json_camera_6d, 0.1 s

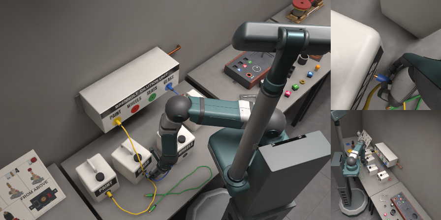R -88 341 1545, -73 62 28, 44 11 89, 3, tips 17 34 107, 18 58 108, 6 45 63. Base. Camera 1469, 0 -61 -79
{"arm": {"position": [-0.088, 0.341, 1.545], "rotation": [-0.523, -0.774, 0.356, 0.439, 0.114, 0.892], "gripper": 0.003, "thumb": [0.017, 0.034, 0.107], "index": [0.018, 0.058, 0.108], "middle": [0.006, 0.045, 0.063]}, "base": [0.000, 0.000, 0.000]}

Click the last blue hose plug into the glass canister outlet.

{"arm": {"position": [-0.120, 0.323, 1.560], "rotation": [-0.482, -0.794, 0.370, 0.458, 0.132, 0.879], "gripper": 0.000, "thumb": [0.021, 0.056, 0.092], "index": [0.023, 0.037, 0.093], "middle": [0.006, 0.044, 0.063]}, "base": [0.000, 0.000, 0.000]}
